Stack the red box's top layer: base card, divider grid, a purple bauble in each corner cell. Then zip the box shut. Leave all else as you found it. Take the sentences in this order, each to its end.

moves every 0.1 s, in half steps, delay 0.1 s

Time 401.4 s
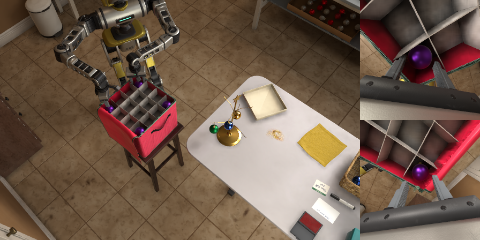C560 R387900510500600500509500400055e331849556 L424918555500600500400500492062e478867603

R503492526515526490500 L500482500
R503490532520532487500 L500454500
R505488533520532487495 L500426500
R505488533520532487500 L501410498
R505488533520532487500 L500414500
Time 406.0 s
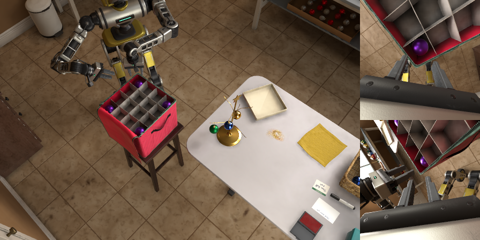C560 R393886545574563523439577484026e308892571 L424897555500600500400500492056e477855603

R500500500500500500500e547544495
Re526522497
hold
hold
hold
B499500504
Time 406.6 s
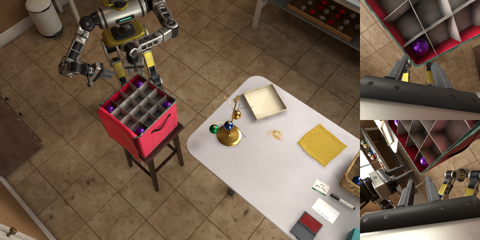C560 R393886545574563523439577484026e317901570 L425897555500600500400500492056e477855603

B495500515
B490500529
B485499544
R504500501 L501500502 B482499556
L502500501 B479499565
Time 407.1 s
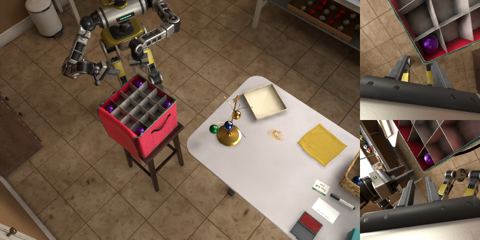C560 R402886549571563530441577478026e322901567 L433897563500600500402500482056e479855613

B477499571
B476498574
L499500502 B476498574
R500500500 B477498570
B479499564
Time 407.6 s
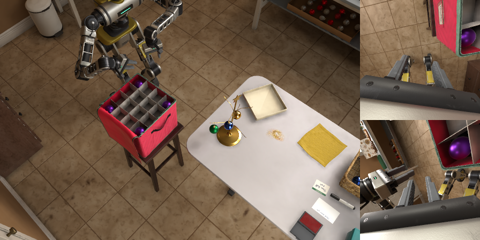C560 R425886566561563548448577463026e343901562 L451897587500600500410500457056e483855647

B482499555
R498500499 B486500543
L499500498 B491500529
R499500498 B496500514
R499500496 L499500498
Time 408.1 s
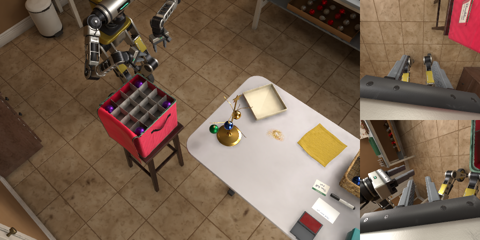C560 R437885579552563557455577455026e358901562 L458897604500600500418499443056e480855671

hold
R498500499
hold
hold
hold
R475516493510514501500
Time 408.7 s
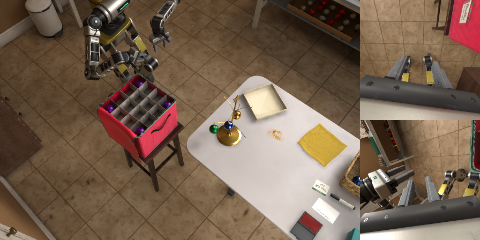C560 R436885578553563557455577455026e358901562 L458897603500600500418500443056e479855671

R448534485519526499500
R435542481523532499500
R439540482523532499500e409544554
R441540482523532499500e425548563
R441542482525532499500e435550572
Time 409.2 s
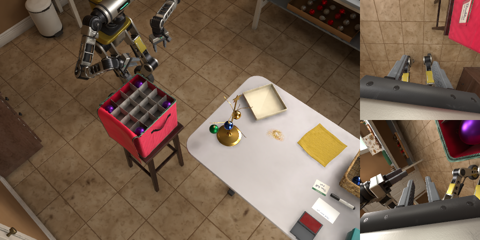C560 R424893575565554553449583478026e338909570 L458897604500600500418500443056e479855672

R439544480525530501500e444548577
R438544477523530500500
R440544476523532500500
R443544475525532499500
R447544474525532499500
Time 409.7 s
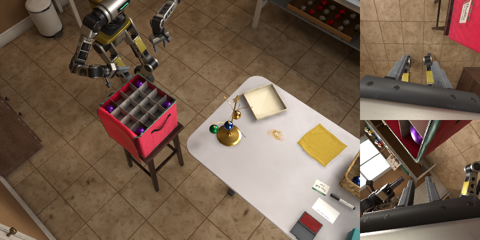C560 R408904569580543542448584512026e324920590 L458897604500600500418500443056e479855672

R450542473523532500500
R450540471523532500500
R453540469523532499500
R455540468523532499500
R458540467525530499500
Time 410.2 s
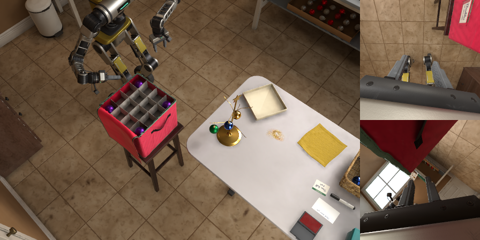C560 R395915561590535525457579545026e318925608 L458897604500600500418500443056e479855672

R460538465525530499500
R461538463523532499500e503510532
R461538463523532500500e505508531
R463538462523532500500
R465536463523532500500
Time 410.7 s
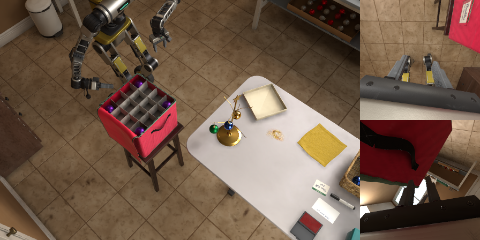C560 R384925552595530505475566571026e317927617 L458897604500600500418500443056e479855672

R466538461523532499500
R466538461523532499500
R468538459523532499500
R470536460523534500500
R471536458523534500500
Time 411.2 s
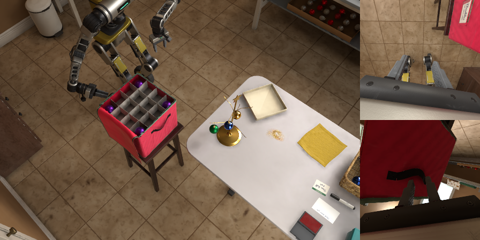C560 R375935541594531484499548587026e318928621 L458897604500600500418500443056e479855672

R471538458523532499500
R471538456523532499500e511508497
R471538456523532499500e512508495
R474536455523532500500e509504492
R474538455523532500500
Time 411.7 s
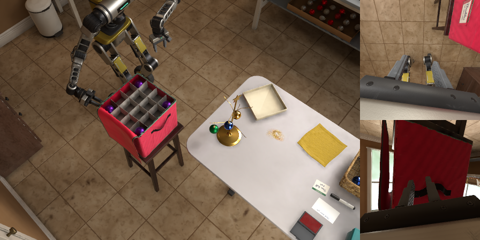C560 R367945530586535464527528592026e320929622 L458897604500600500418500443056e479855672

R474538453523532499500
R474538453523532499500
R476538453523532500500
R476538455525534501500
R476534460523532500500
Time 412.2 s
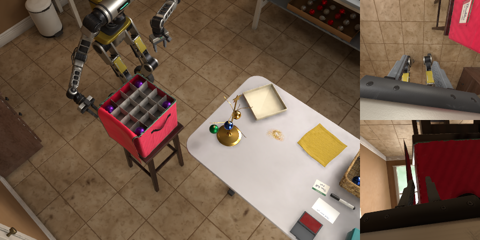C560 R360955518574544449553509585026e322930618 L458897604500600500418500443056e479855672

R485522475513520500500
hold
hold
hold
R521528479
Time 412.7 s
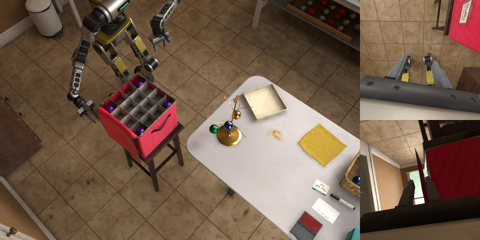C560 R357960512566550444565500576026e322930615 L458897604500600500418500443056e479855672

R544556459
R553566449
R552562451502500501500
R549552454e554502443
R545540459
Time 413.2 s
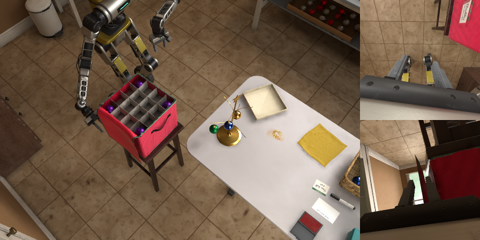C560 R369974501566550444565500576026e331931604 L458897604500600500418500443056e479855672

R536528471
R523518480
R511510491
R503502497
hold
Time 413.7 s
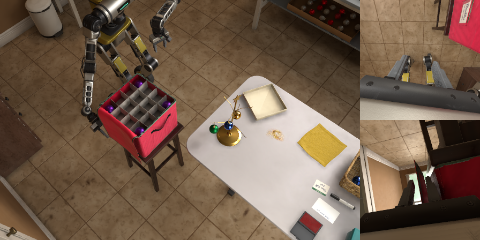C560 R375980495566550444565500576026e340930595 L458897604500600500418500443056e479855672

R500500500500500500474
R500500500
hold
hold
hold
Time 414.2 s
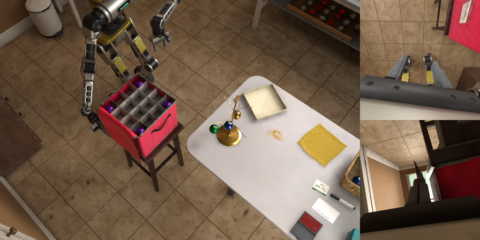C560 R375980495566550444565500576002e340930595 L458897604500600500418500443056e479855671

hold
hold
hold
R476488474486500511500
R455474447475500522500
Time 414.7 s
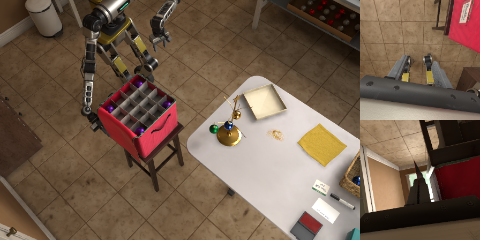C560 R375980495566550444565501576002e340930595 L458897604500600500418500443056e479855671

R445464434469500526500
R444464435469500526500
R443460437469500526500
R445456438469500526500
R449452441469502526500
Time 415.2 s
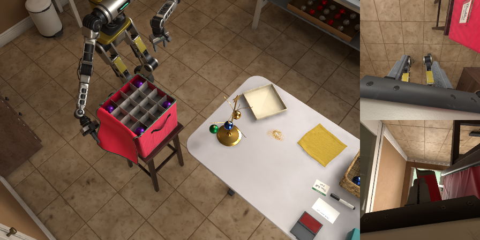C560 R361970478555547430560537571002e338924586 L458897604500600500418500443056e479855672

R451448442469502526500
R453442447469500526500
R457436450469500526500
R459432455471500527500e500478477
R463426456471500527500
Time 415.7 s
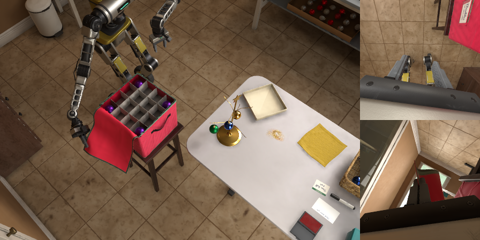C560 R348954464544537418547568556002e336917578 L458897604500600500418500443056e479855672

R466422461470500524500
R468420466470502524500
R473416471467502526500
R480414475469500526500
R483412480469500526500
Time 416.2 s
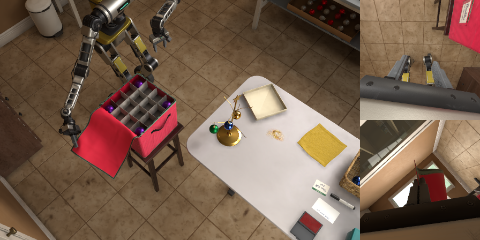C560 R340933454537522410529590534002e335912574 L458897604500600500418500443056e479855672

R486408483469500526500
R490410491469500526500e501498498
R495408494470500524500e502500499
R502408501470500524500e499502502
R505408506469500526500e497504503
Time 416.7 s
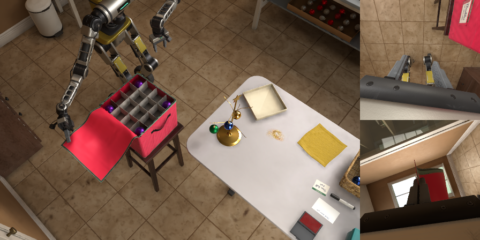C560 R338909451534505406506600508002e334911573 L458897604500600500418500443056e479855672

R509408513469500526500
R514410517467500526500
R517412520468500524500
R522414525470500524500
R526416531469498526500
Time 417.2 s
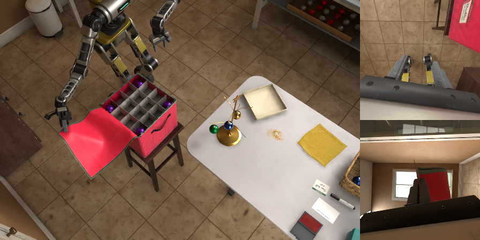C560 R341885455534486407482596479002e333912574 L458897604500600500418500443056e479855671

R529420536469498526500
R532424539469500526500e507510506
R537426544469500526500
R540430547470500524500
R540440547470498523500
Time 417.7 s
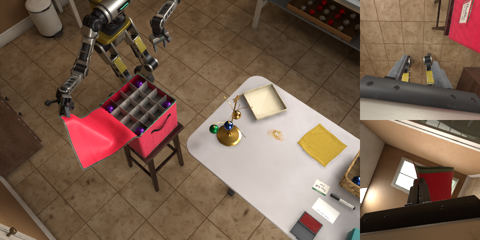C560 R349865465540470413461580455002e333914576 L458897604500600500418500443056e479855671

R526464531481498515500
R509486511
hold
R500500500
hold
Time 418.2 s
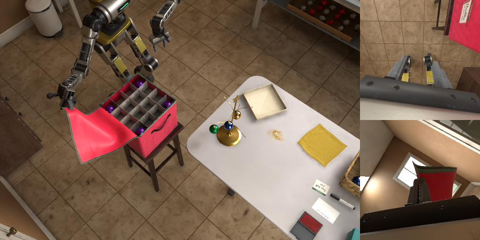C560 R354858471543465417454571446002e333915578 L458897604500600500418500443056e479855671

hold
hold
R520478525488500511500
R542458548475500522500
R553452562469500526500
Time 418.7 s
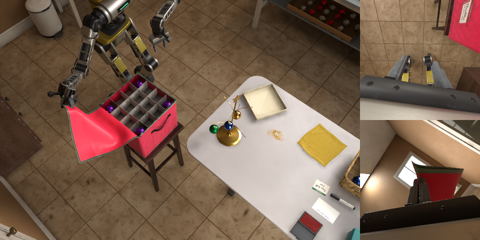C560 R356855474545462419451565442002e333916578 L458897603500600500418500443056e479855672

R554458564469500526500
R555464566469500526500
R557470567469498526500
R559476568469498526500
R559484570469498526500
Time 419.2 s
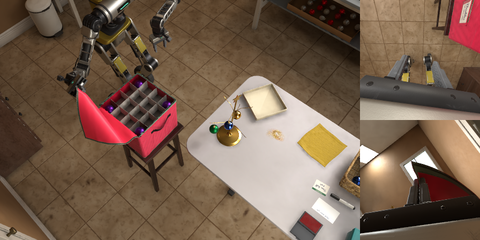C560 R371845491555453431439533428002e333919582 L458897604500600500418500443056e479855671

R560492572469500526500
R561496570469500526500e515520521
R561504570469498526500e515520521
R561510570469498526500e510518524
R559516570469498526500e503520526
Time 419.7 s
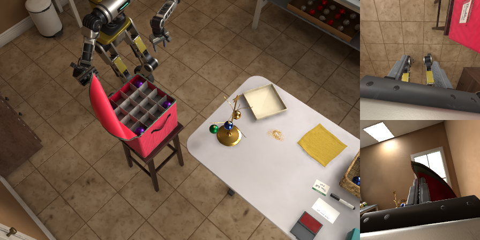C560 R387845510567451445435497424002e336924587 L458897604500600500418500443056e479855671

R557520569469500526500
R556528565469498526500
R555532562469498526500
R551538561470498524500
R548542558469500526500
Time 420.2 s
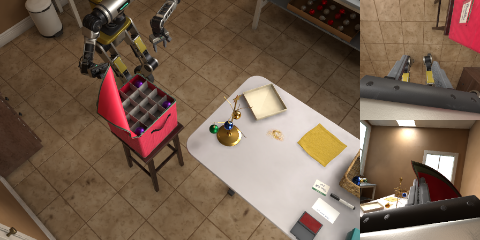C560 R401851528579454459441461430002e336929594 L458897604500600500418500443056e479855671

R545548553469500526500
R543552550469500526500
R540556549469500526500
R538558547469500526500
R536560542469498526500
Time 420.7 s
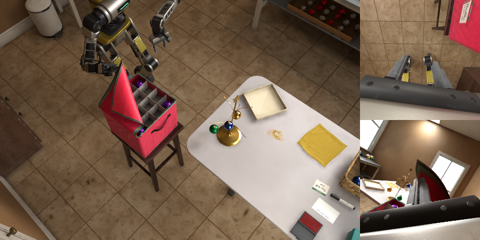C560 R413865542588464470453431445002e336933603 L458897604500600500418500443056e479855671

R533564537469498526500
R529566536469500526500
R528568533469500526500
R525570528469500526500
R522574525471500527500
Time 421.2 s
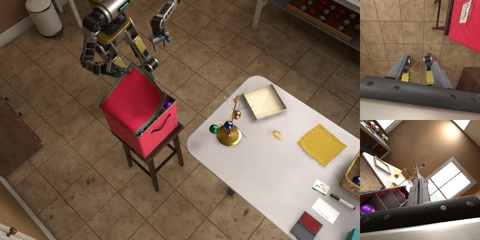C560 R421882551595478479472409468002e334934612 L458897604500600500418500443056e479855671

R517576522471500527500
R514576517471500527500
R513576514472498525500
R509570511474498524500
R504542507483500514500
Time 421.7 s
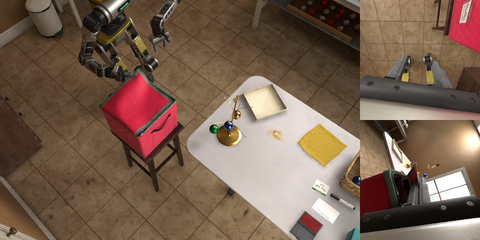C560 R425902556598496482494400493002e330934617 L458897604500600500418500443056e479855671

R501516502
R502502501499500502500
hold
hold
hold
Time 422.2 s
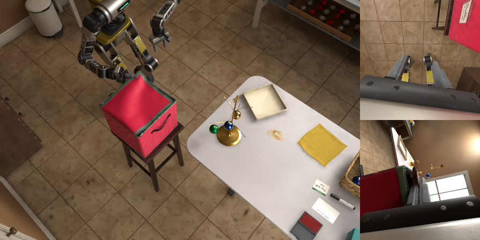C560 R425906557598499482499400498002e329933618 L458897604500600500418500443056e479855672

hold
R500498500500500500512
hold
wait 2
R478502504
R436502512e469490543
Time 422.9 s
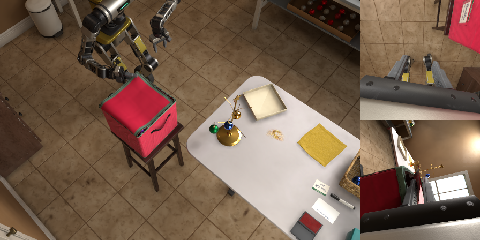C560 R425906557598499482499400498014e329933618 L458897604500600500418500443056e479855672

R422492517505500506500e453480540
R445476515513502514500e445470502
R487460509519504520500
R524452505522504523500
R541446502524504526500
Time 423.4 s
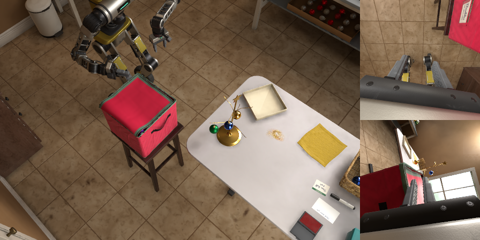C560 R413902560598510481508401490014e317928620 L458897604500600500418500443056e479855672

R545446503525504528500
R545446503526504526506
R543448502526504526500
R543448502526506526508
R541450504524506526500
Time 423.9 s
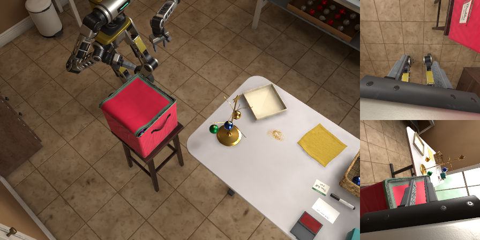C560 R425887561591537484531410469020e321914584 L458897604500600500418500443056e479855672

R536454504520504523503
R529462502518502518500e517382436
R523470500515502513500e518416460
R518474501513502512500e540462470
R522472502515502513504e571494471
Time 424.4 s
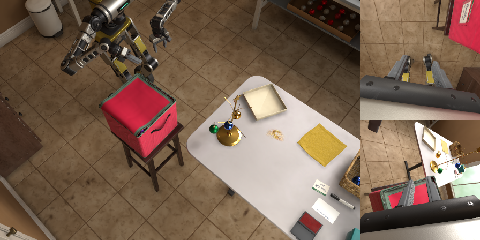C560 R433876561581557488546424453027e328884561 L458897604500600500418500443056e479855671

R530466505518502516500e603502470
R534458506519502520503e617490472
R538450507520502523500
R540446506522504525500
R542444506524504526500e600426492
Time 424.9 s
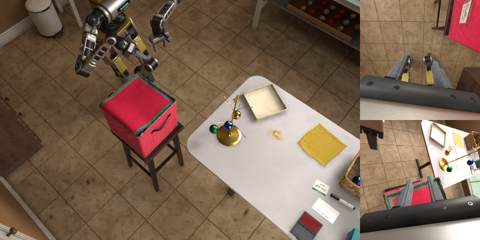C560 R441867562570571497556442441034e354881554 L458897604500600500418500443056e479855671

R541442508524504526500e577412500 Le500500500
R540440506524504526500e569408508 Le500496500
R542442506524504526500e564410517
R530460505516504517500e545434516
R512480501507502506500
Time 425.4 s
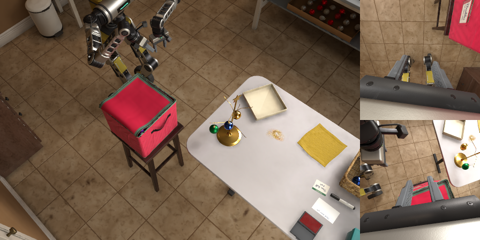C560 R452852564550586512565472429034e376859555 L458897604500600500418500443056e479855672

hold
hold
hold
B505500505
B515500518
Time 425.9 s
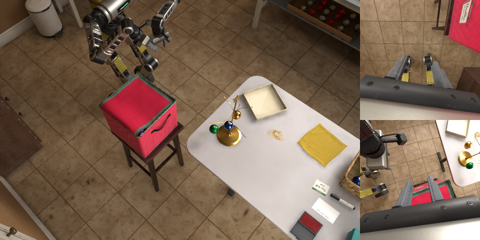C560 R453850564548587514565476428034e378855556 L458897604500600500418500443056e479855672

R504502499 B528501534
R508504500499500502500 L506502500 B541502549
B551503561
B556503568
R504500501 L502502501 B558504571
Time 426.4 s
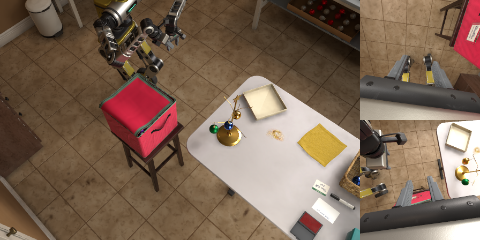C560 R482850567545587520574476437034e409855549 L482897607500600500427500432056e493855677

B557504569
B553503564
B545502555
R496498499 B534501542
B521501526
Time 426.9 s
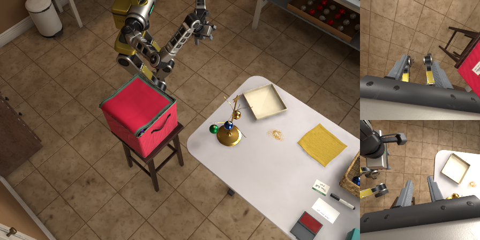C560 R533850581539587530587476457034e466855546 L522898620499600500445499416056e516855691

R494498498 B509501509
R493498496 L495498496 B508500494
L497498497 B517499480
B531499468
B544499456
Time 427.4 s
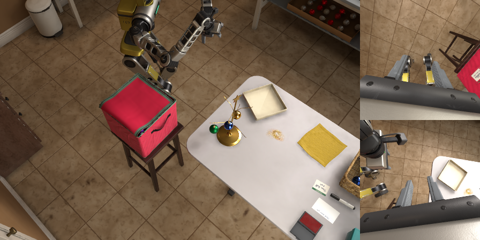C560 R541849582539587531588476459034e476855545 L530897620500600500447500415056e524855691

R502502499 L502502499 B554498447
B561497440
B565496436
L499500498 B566496435
R499500498 B564496436
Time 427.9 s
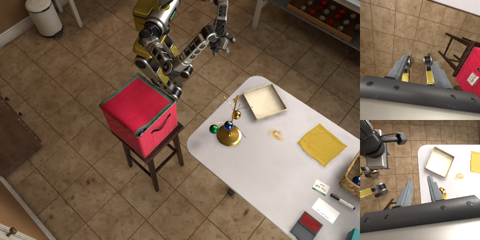C560 R551850552544587523578476442034e480855530 L548897592500600500431500427056e555855663

B560496439
B553497446
R499500502 B544498455
B533499466
L499498504 B521499478
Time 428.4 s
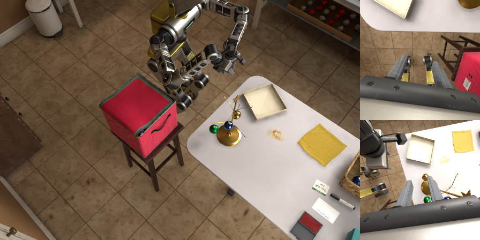C560 R555850519548587514564476427034e480855512 L560898558500600500418500443056e582855626

R499498502 B509500490
R501498504 L501498504 B502500495
B499500491
B500500483
B501500474
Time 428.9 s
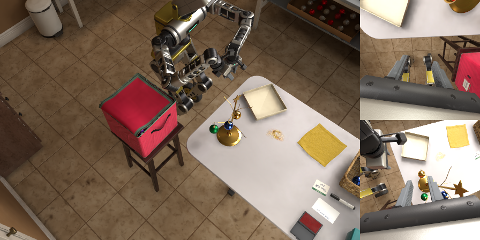C560 R553850513548587511561476424034e478855509 L561897552500600500415500448056e586855618

R499500498 L499500498 B503500467
B503500460
B503500453
R498500499 B502500447
B503500441
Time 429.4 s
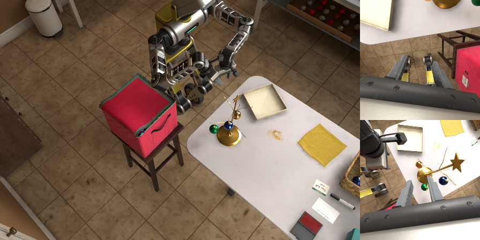C560 R538850504549587505550476417034e463855510 L550897542500600500409500459056e583855605

B503500436
R498500499 B503500431
L498500499 B503500427
B504500423
B504500420
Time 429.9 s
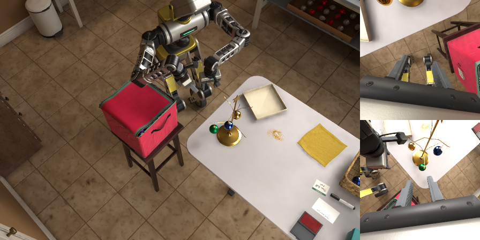C560 R506850494549587493529476407034e435855519 L528897528500600500402500482056e575855581

B504500417
B504499415
B504499414
B504500414
B504500415
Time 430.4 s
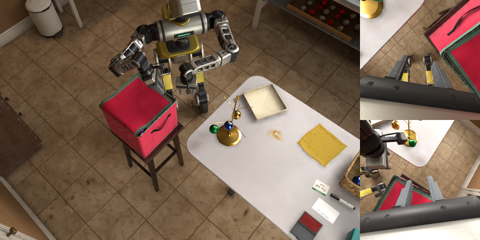C560 R465850493544587478499476403034e404855538 L495897519500600500401500513056e557855555

B504500416
B504499417
B504500419
B503500422
B503500426
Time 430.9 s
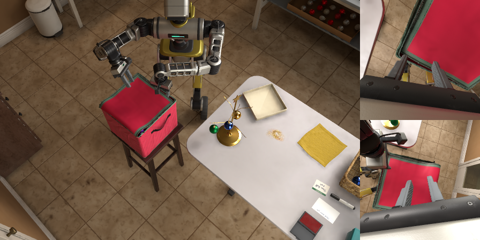C560 R424850505536587466469476408034e381855566 L461897520500600500410500543056e531855535

B503499430
B503500435
B503500441
B503500447
R502500499 B502500452
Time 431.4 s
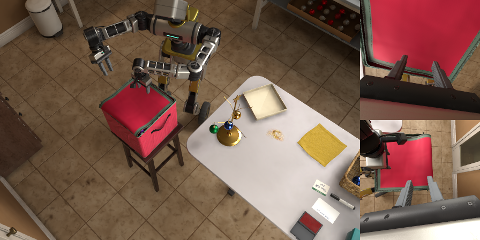C560 R396850523526587458447476418034e369855593 L435897529500600500423500564056e507855526

B502500458
L502500499 B502500466
B501500474
R501500498 B501500481
B500500488
